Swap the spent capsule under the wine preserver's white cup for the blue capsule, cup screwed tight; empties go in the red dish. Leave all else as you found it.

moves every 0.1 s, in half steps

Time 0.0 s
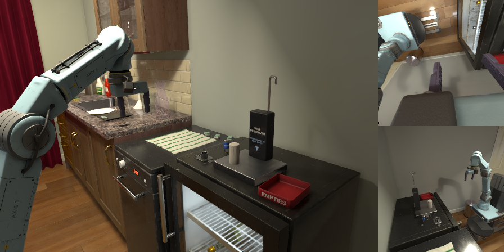C516 R447543441501600500577499564072e407537385

hold
R500498500
R500490500e500488500
R500478500e500476500
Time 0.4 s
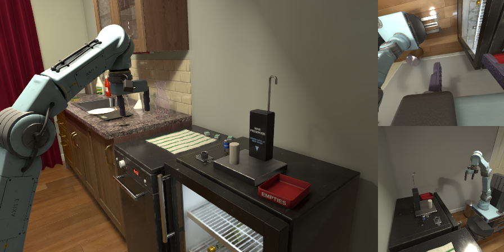C516 R447541441501600500577500564072e407536385

R500466500e500464500
R500458500e502460502
R500450500e505462507
R500450500e505464509
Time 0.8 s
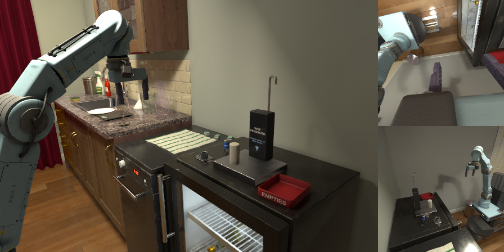C516 R447532440501600500577499564072e408528386

R500456502e503462504
R500460500e500460500
R500460500e500460500
R500458500e500460502
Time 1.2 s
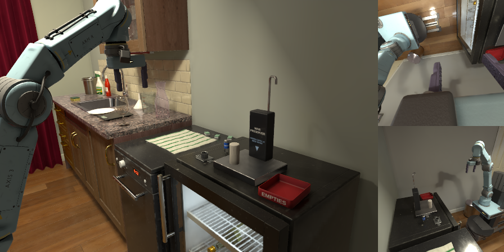C516 R447522441501600500577500564072e408519386

R500460500e500460500
R500460500e500460500
R500460500e500458500
R500460500e500458500
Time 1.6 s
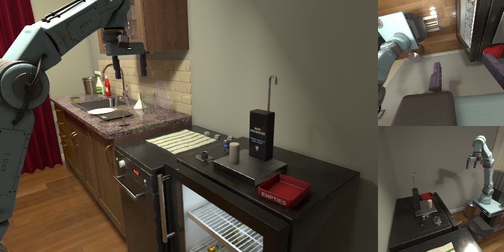C516 R447515441501600500577499564072e408511387

R500458500e500460500
R500458500e500460500
R500460500e500458500
R500460500e500458500
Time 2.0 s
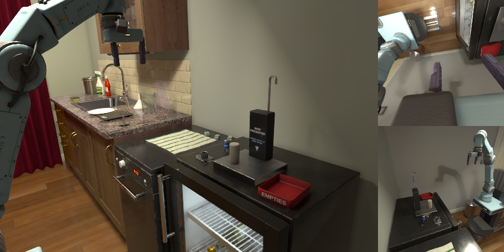C516 R447506441501600500577500564072e408502387

R500458500e500460502
R500458500e500460500
R500462500e500460498
R500466500e497458496
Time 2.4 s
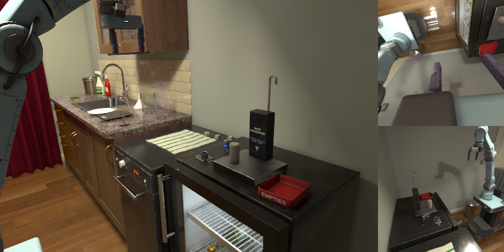C516 R447497440501600500577499564072e408493386

R500472500e495456491
R500482500e497470492
R502494500
hold
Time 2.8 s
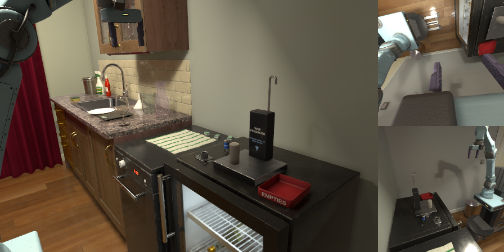C516 R447493441501600500577500564072e407486385

hold
hold
hold
B502500500
B509500500
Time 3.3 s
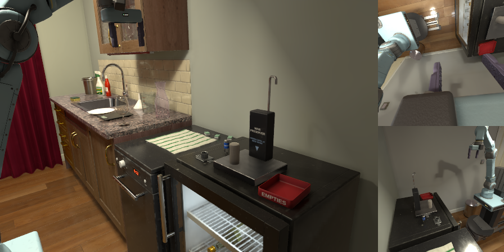C516 R447493441501600500577499564072e408487385

B521500500
B534500500
B545500499
B554500499
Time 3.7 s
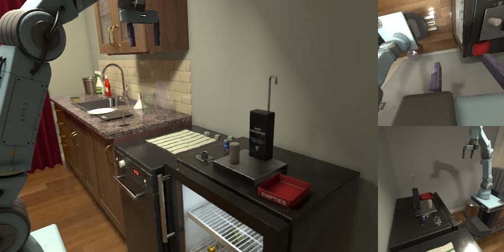C516 R461493450501600500577499564072e418487393

B558500499
B560501500
B559501500
B554500499
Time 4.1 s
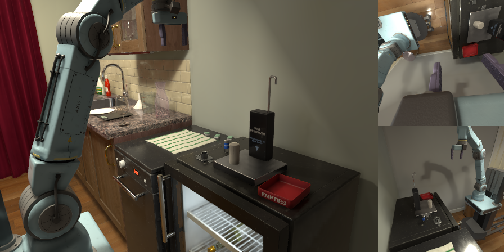C516 R482493466501600500577500564072e439487409

B547500499
B537500500
B525500500
B512500500
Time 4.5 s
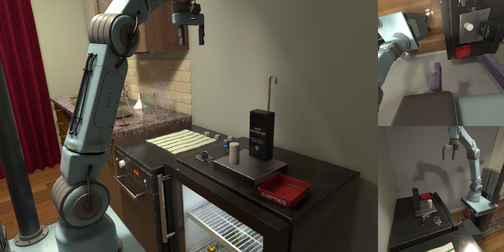C516 R494493474500600500577500563072e453487419

hold
hold
hold
hold
hold
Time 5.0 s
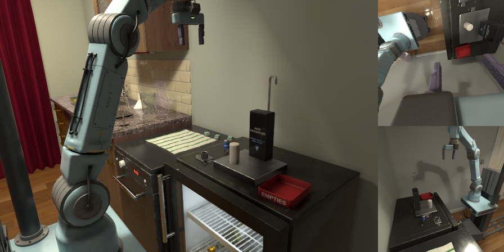C516 R493493474501600500577499563072e453487419

hold
R507512505504518497500
R514526512507536495500e483494494
R516532516509544495500e476494499
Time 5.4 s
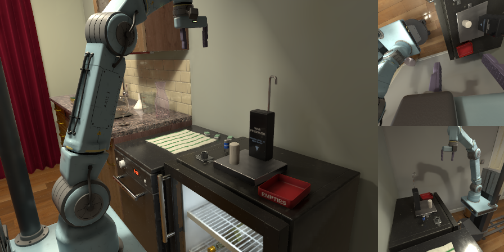C516 R495497476503600503587496549072e452486418

R519536522509552495500e476494501
R525540523511560494500e478494503
R532546524513566494500e479496507
R534550528515574494500e482500513
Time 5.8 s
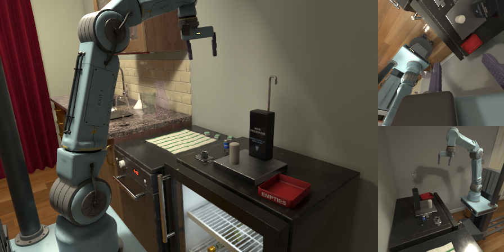C516 R501506481509599509599490505072e447485419

R538552529518578496497e485502520
R543554530520582499500e491504523
R547556530520584501496
R550558527521586503500
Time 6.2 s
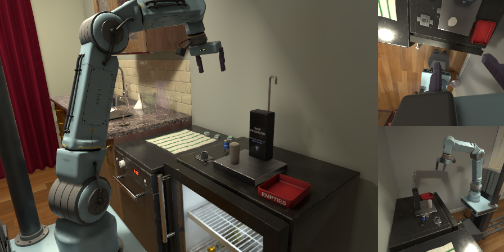C516 R511518488516598515583494445072e445486424

R552558527521586505500
R554558525521586507500
R556560523522586511496
R555564519520586513500
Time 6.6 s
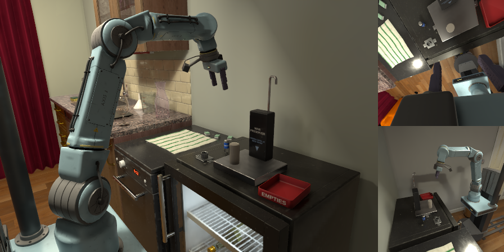C516 R521530493520596518540509409065e449490431

R555566515518586514500
R554566513516584516500
R554570509516586516500
R553576505515588518500
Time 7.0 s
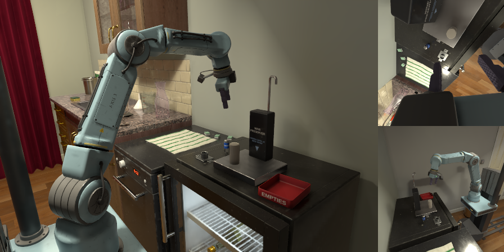C516 R534547496519597516467522408065e456496441

R547580504511586521497
R546586500505586522500e539556561
R542592500501584522496
R535598501495578523500
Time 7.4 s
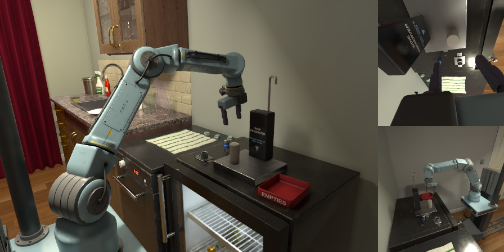C516 R544566496511599509416514448061e464508454

R530598498491570523500
R520578499490550518500
R512550498493530511500
R504522499497514505500
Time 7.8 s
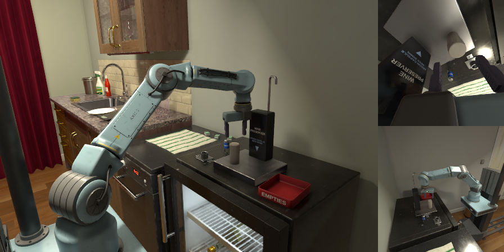C516 R548581496500600500402500478061e474521462

hold
hold
hold
hold
R498504498500500500500
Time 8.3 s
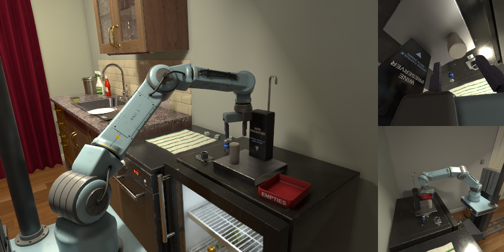C516 R548581496500600500402500479061e474522462

R491518491500508500500
R484536486500518502493
R484552488500526500500
R491560491500530500490
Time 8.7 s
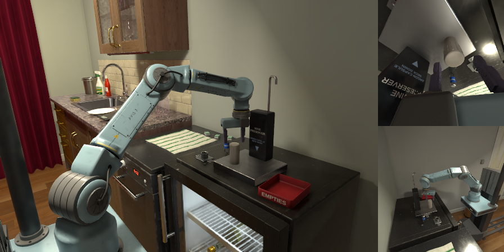C516 R545588494500600500400500491053e471522464

R495554495500526500500
R497542494500520500500
R495526497500512500500
R494512501
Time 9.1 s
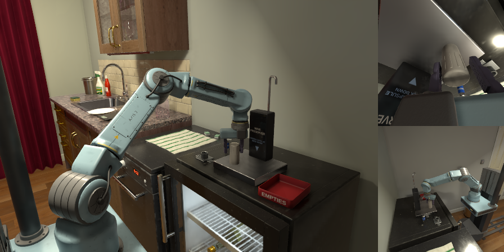C516 R544597493500600500400500506050e470525467

R496504501
R498502500
R498502500500500500460
R498502500500500500460
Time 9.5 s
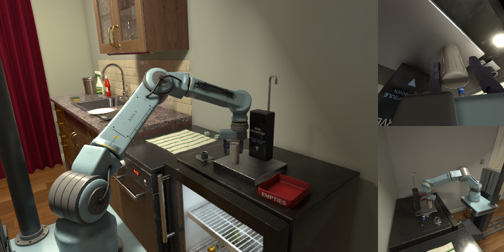C516 R544598493500600500400500507050e470525468

R498502500500498500460
R498502500500498500461
hold
hold
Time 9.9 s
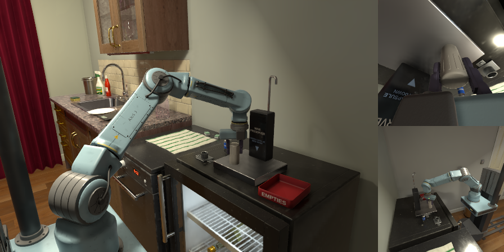C516 R544598493500600500400500507038e470525468

hold
hold
R499502504500480500500
R497502508500456500500
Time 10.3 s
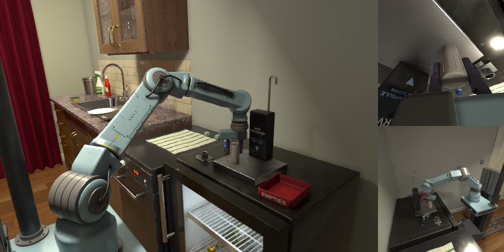C516 R544598493500600500400500497037e470525467

R495502511500430500500
R494502515500410500500
R490502516500396502500
R488502514498386502500
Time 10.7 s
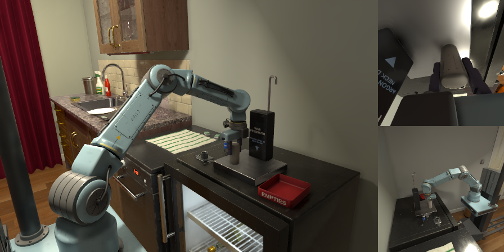C516 R543598496500600500418500443037e473522463

R484502512498386502500
R481502509498384502500e507484479
R480502505498384502500
R480502501498386500500
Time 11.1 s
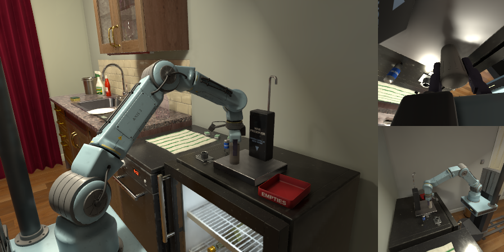C516 R539598498500600501500501400037e475518458

R479502495498384500500
R481504493496384501500
R482504488496384501500
R486504484498386500500
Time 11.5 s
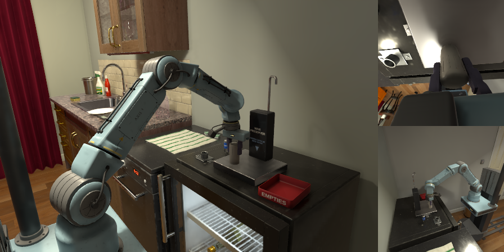C516 R535598496500600501576501435038e478513450

R489504481498384500500
R493504481496386499500
R497504478498384498500
R501504480498384498500
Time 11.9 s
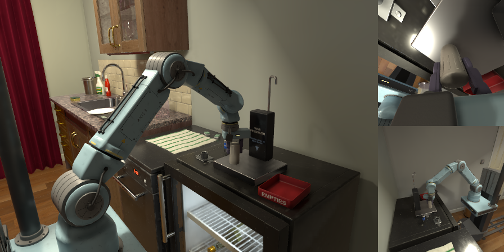C516 R534598493499600501599501516037e482510442

R505504481498386498500
R510504482498388498500
R512504484498390498500
R514502488500392498500
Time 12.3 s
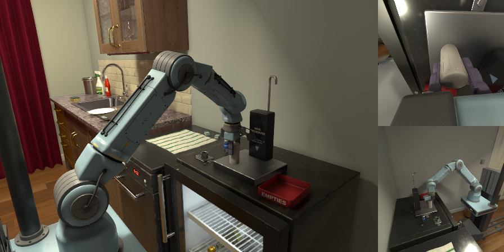C516 R536598489499600500555500583037e488511435

R515502492500400498500
R515502494500410498500
R512502496500432498500
R508500499500450498500
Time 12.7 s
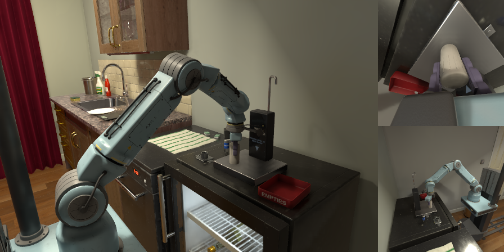C516 R538597489499600500504500600037e492513431

R506500499500470498500
hold
hold
R500500498500500498513
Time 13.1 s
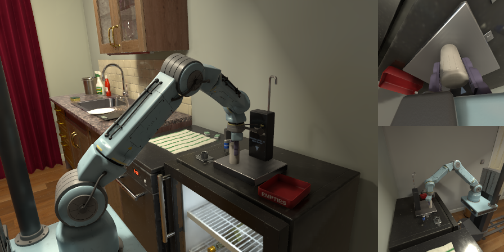C516 R539597489499600500491500600038e493513430

hold
R500500500
hold
R500500500500502500500
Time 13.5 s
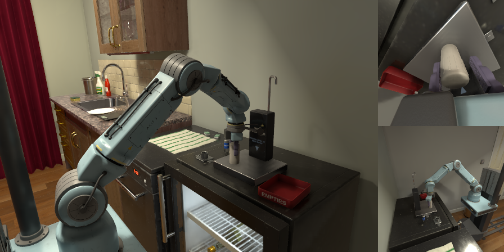C516 R539597488500600500491500600051e493513430

R497502496500518500500
R493504495500540500500e485492508
R487502496500564500500
R484500498500582500500
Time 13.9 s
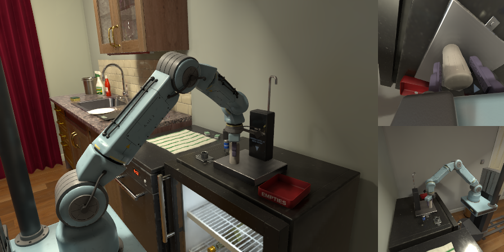C516 R537598488499600500527500596051e490512432

R482500504500596500500
R482500513500604498500
R482500519500608498500
R487498520500608500500
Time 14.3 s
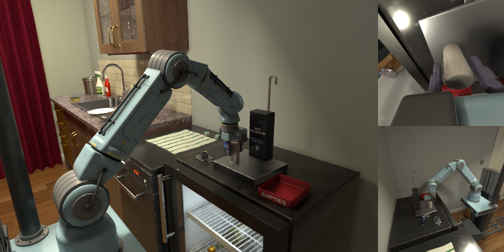C516 R534598490500600500582500558051e484509437

R493500521500610500500
R497500525500610498500
R501500524500612498500
R505500523500614500500
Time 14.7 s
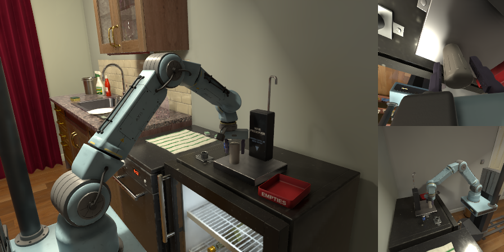C516 R533598495500600500594500467051e479511445

R511500521500614500500
R517500520500614500500
R520500515502614500500e486524542
R522502511500612500500e487526540
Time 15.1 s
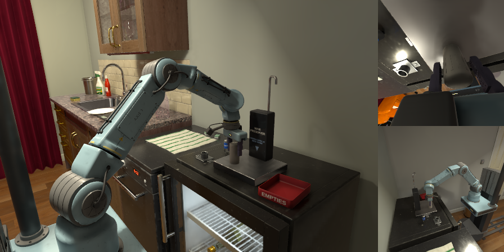C516 R537598499500600500536500407051e476515454

R523500507500614498500
R524500499500614498500
R523500493500612500500
R523500491502612500500
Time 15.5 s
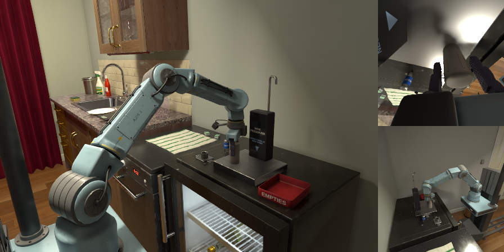C516 R542598499500600500454500411051e475521460

R520500485502612500500
R516500482500614500500
R511502480500604500500
R506500483500588500500
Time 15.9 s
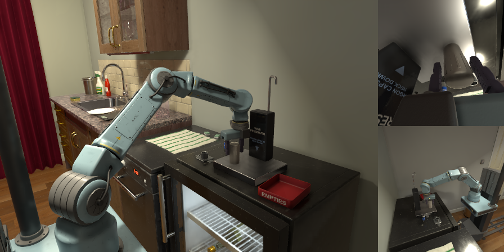C516 R545598496500600500407500464051e473524465

R500498484500568500500
R497500490500546498500
R493500495500528498500
R494500497500516500460
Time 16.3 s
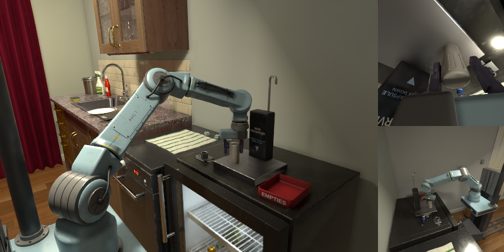C516 R544598493500600500400500504051e470525467

R496500499500508500460
R500500500500502500460
hold
R500500500
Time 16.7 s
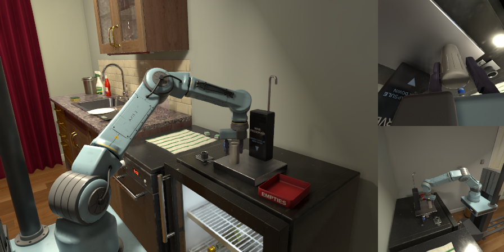C516 R544598493500600500400500506044e470525467

R500500500500500500460
R500500500500500500490
R500500500500500500490
R500500500500500500490
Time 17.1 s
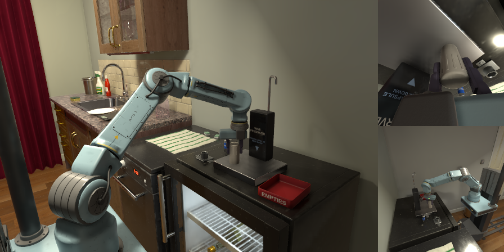C516 R544598493500600500400500506038e470525467

R500500502500486500500
R499500506500466500500
R497500508500442500500
R496500513500420502500
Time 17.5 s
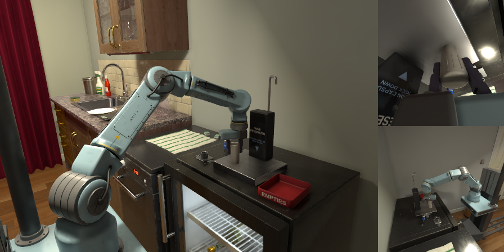C516 R543598495500600500403500474038e471524466

R494500513500402502500
R490500514500392502500
R488500512498388502500e509486481
R485500508498388502500
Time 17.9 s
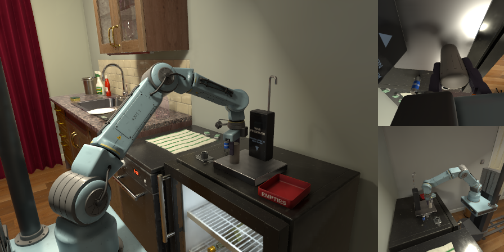C516 R541598498500600501452501412038e474520461

R482500504498388502500
R482502502498386500500
R484502498498386500500
R483502494496386501500
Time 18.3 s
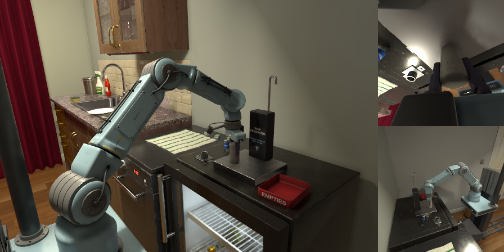C516 R537598498500600501535501406038e476516454

R486502490496386501500
R488502488496386501500
R492502485498386498500
R494502483498386498500
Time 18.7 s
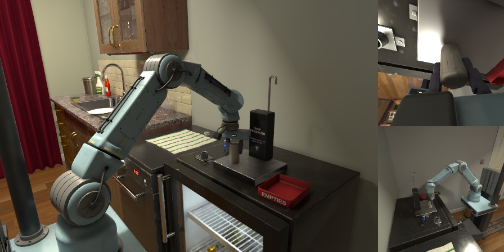C516 R534598495499600501594501466038e480512446

R498502482498386498500
R501502482498386498500
R506502483498388498500
R508502485498390498500
